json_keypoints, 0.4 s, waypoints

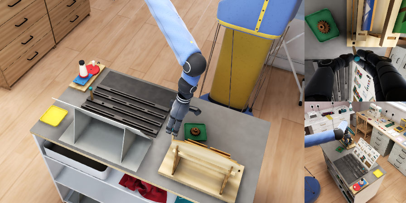R 905 -113 995, 13 -7 -99, 99 4 13, 7, tips 0 -15 176, 15 13 178, -15 15 178. Base. Camera 1704 129 2095, -61 -27 -74, -44 90 3
{"arm": {"points": [889.2, -104.6, 1113.8, 891.2, -113.3, 993.4, 917.9, -112.3, 996.7], "thumb": [0.0, -15.0, 176.3], "index": [15.2, 13.4, 177.6], "middle": [-15.2, 15.2, 178.1]}, "base": [0.0, 0.0, 0.000]}

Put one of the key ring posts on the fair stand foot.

{"arm": {"points": [890.1, -92.3, 1101.7, 896.2, -100.2, 981.7, 916.0, -99.5, 984.3], "thumb": [0.0, -7.8, 173.5], "index": [15.2, 8.8, 176.0], "middle": [-15.2, 8.4, 175.9]}}
